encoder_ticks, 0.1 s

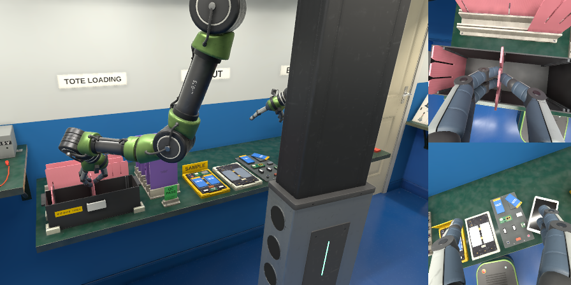R joints 15 -6 117 48 -79 73, 556 -242 1118, 65 -4 -76, -13 -99 -5, 126, tips 0 -75 146, 12 74 147, -12 74 147. L joints 55 12 76 41 -99 35, 456 560 963, 44 16 -89, 14 -98 -10, 0, tips 0 8 145, 12 -8 146, -12 -7 146. Torso joints 831. Base. Camera -648 524 1542, 86 -35 -37, -37 -93 3
2214,1978,3382,2596,1145,2881,126,0,-75,146,12,74,147,-12,74,147,2668,2189,2917,2512,924,2451,0,0,8,145,12,-8,146,-12,-7,146,831,0,0,2048

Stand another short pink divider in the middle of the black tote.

2214,1978,3382,2596,1145,2881,126,0,-75,146,12,74,147,-12,74,147,2669,2195,2863,2507,961,2419,0,0,-4,139,12,1,143,-12,2,142,831,0,0,2048
